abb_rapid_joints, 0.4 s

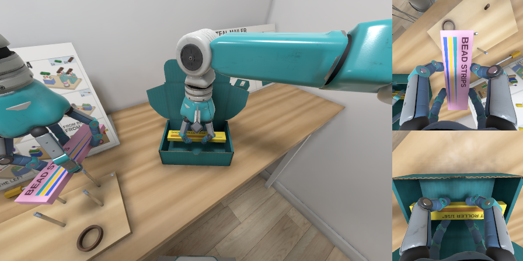R joints 58 8 -64 68 55 -86 22, 444 2 883, 0 2 -100, 73 69 1, 42, tips 0 -27 122, 28 0 122, 0 28 123, -29 0 122. L joints 37 52 -50 131 63 -101 29, 310 228 970, 0 0 -100, -70 71 0, 61, tips 0 37 123, 38 0 123, 0 -38 123, -37 0 122. Torso joints 570. Base. Head 1 43. Camera 159 1 1169, 73 1 -69, 1 -100 0
T_ROB_R: MoveAbsJ [57.9,8.1,-64.1,67.9,55.5,-85.8,21.9], vmax, fine, tool0;
T_ROB_R: g_MoveTo 42.0;
T_ROB_R: Set_thumb [0.0,-27.3,122.4];
T_ROB_R: Set_index [28.3,0.0,122.3];
T_ROB_R: Set_middle [0.0,28.1,122.6];
T_ROB_R: Set_ring [-28.9,0.0,122.5];
T_ROB_L: MoveAbsJ [36.7,52.2,-49.9,131.1,62.9,-100.8,29.1], vmax, fine, tool0;
T_ROB_L: g_MoveTo 60.8;
T_ROB_L: Set_thumb [0.0,36.6,122.9];
T_ROB_L: Set_index [38.1,0.0,123.3];
T_ROB_L: Set_middle [0.0,-37.6,122.6];
T_ROB_L: Set_ring [-37.0,0.0,122.3];
Set_torso [570.1];
Set_base [0.0,0.0,0.0];
Set_head [0.8,43.2];

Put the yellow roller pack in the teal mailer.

T_ROB_R: MoveAbsJ [55.8,5.0,-65.6,59.7,53.6,-80.1,18.2], vmax, fine, tool0;
T_ROB_R: g_MoveTo 26.5;
T_ROB_R: Set_thumb [0.0,-17.0,118.5];
T_ROB_R: Set_index [13.3,-3.0,117.3];
T_ROB_R: Set_middle [0.0,11.8,116.6];
T_ROB_R: Set_ring [-13.9,-3.0,117.5];
T_ROB_L: g_MoveTo 46.0;
T_ROB_L: Set_thumb [0.0,26.5,120.7];
T_ROB_L: Set_index [22.2,-1.0,119.8];
T_ROB_L: Set_middle [-1.0,-21.6,118.7];
T_ROB_L: Set_ring [-20.1,-1.0,117.9];
Set_head [0.7,43.2];
